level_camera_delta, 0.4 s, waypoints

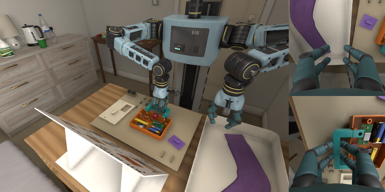R 64 499 581, 0 100 0, -54 0 -84, 10, tips 18 -13 130, 19 13 131, -19 13 131, -19 -13 131. L 269 409 389, 2 100 3, -85 0 53, 32, tips 19 24 131, 19 -24 131, -19 -24 131, -19 24 131. Base. Camera 563, -3 59 81, 100 4 0

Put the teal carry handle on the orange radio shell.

R501504500500500500490t500513494i500478488m500478489r500523488 L500500500500500500501t500500500i500499500m500500500r500500500 B500500500
